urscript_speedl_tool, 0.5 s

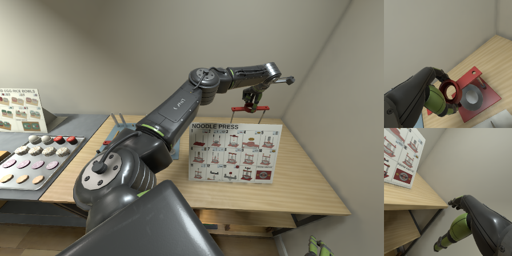R 353 574 27, 46 81 36, 64 -58 50, 96, tips 15 -12 123, 21 106 124, 4 106 125, -13 107 122, -28 104 102. L 316 386 586, -1 99 -10, -8 -10 -99, 58, tips 15 -10 125, 24 -83 125, 6 -83 125, -10 -43 56, -22 -42 51. Base. Head 51 43. Camera 645, 0 68 74, 100 0 0

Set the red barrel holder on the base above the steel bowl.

speedl(in_tool([0.000, 0.000, 0.000, 0.00, 0.00, 0.00]), a=5) # right
rq_move(0) # right
set_thumb([0.000, 0.000, 0.000]) # right
set_index([0.000, 0.000, 0.000]) # right
set_middle([0.000, 0.000, 0.000]) # right
set_ring([0.000, 0.000, 0.000]) # right
set_little([0.000, 0.000, 0.000]) # right
speedl(in_tool([0.001, -0.002, 0.020, 0.00, -0.02, 0.00]), a=5) # left
rq_move(139) # left
set_thumb([0.000, 0.000, 0.000]) # left
set_index([0.000, 0.000, 0.000]) # left
set_middle([0.000, 0.000, 0.000]) # left
set_ring([0.000, 0.000, 0.000]) # left
set_little([0.000, 0.000, 0.000]) # left
set_base([0.000, 0.000, 0.000])
set_head([0.00, 0.00])
